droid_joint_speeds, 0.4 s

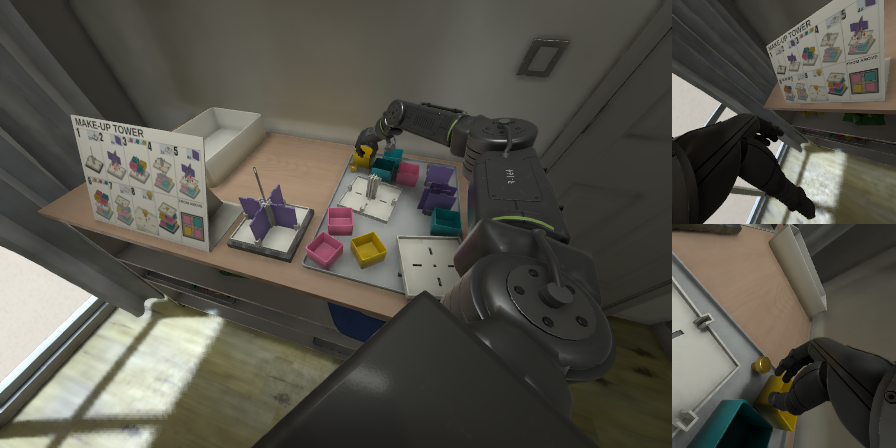R joints 91 67 -105 55 117 -41 -57, 600 -566 92, 16 -28 -95, 88 48 0, 20, tips 12 23 105, 20 56 105, 5 55 105, -8 34 56, -18 33 50. L joints -24 127 29 118 88 -50 57, 503 263 248, 0 0 -100, -100 0 0, 81, tips 13 10 103, 18 -89 104, 3 -90 105, -11 -90 102, -24 -88 86. Torso joints 699. Base. Head -38 49. Camera 115 -49 527, 52 -40 -76, -61 -79 0

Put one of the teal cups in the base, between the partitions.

[-0.11, 0.03, 0.10, -0.09, 0.13, -0.05, -0.28, 0.75, 0.000, 0.000, 0.000, 0.000, 0.000, 0.000, 0.000, 0.000, 0.000, 0.000, 0.000, 0.000, 0.000, 0.000, 0.000, 0.00, 0.00, 0.00, 0.00, 0.00, 0.00, 0.00, 0.00, 0.000, 0.000, 0.000, 0.000, 0.000, 0.000, 0.000, 0.000, 0.000, 0.000, 0.000, 0.000, 0.000, 0.000, 0.000, 0.000, 0.000, 0.000, 0.000, 0.00, 0.00]
